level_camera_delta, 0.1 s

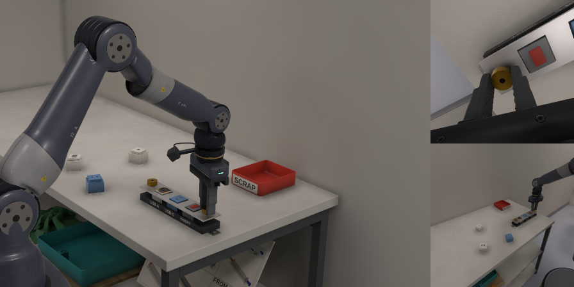R 2 713 1542, -1 100 -1, -47 0 89, 24. Base. Camera 772, 1 34 94, 100 -3 0

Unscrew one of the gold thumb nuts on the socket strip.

R501500500500512500476 B500500500
